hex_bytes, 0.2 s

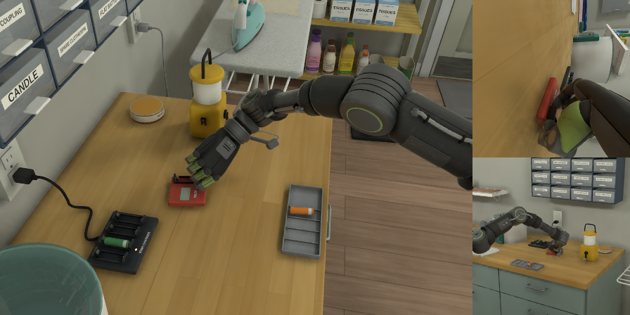R -81 686 726, -66 73 16, -27 -4 -96, 13, tips 18 30 98, 21 69 97, 7 50 67, -12 46 61, -26 44 56. Camera 704, 1 65 76, 100 -1 0

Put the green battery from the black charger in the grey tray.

8328207D1911822930E358008008008008008008008017F18008017EF7FF8007F1
